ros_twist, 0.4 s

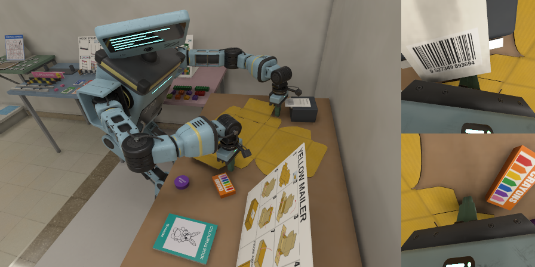R 569 -193 12, 1 0 -100, -21 -98 0, 0. L 667 233 12, 0 0 -100, -23 -97 0, 0. Base. Camera 814 -809 720, -40 68 -62, 90 42 -12

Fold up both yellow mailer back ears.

right_twist: {linear: {x: 0.015, y: 0.027, z: 0.011}, angular: {x: 0.00, y: 0.00, z: 0.00}}
right_gripper: {position: 0.000}
left_twist: {linear: {x: -0.005, y: -0.032, z: 0.006}, angular: {x: 0.00, y: 0.00, z: 0.00}}
left_gripper: {position: 0.000}
cmd_vel: {linear: {x: 0.000, y: 0.000}, angular: {z: 0.000}}
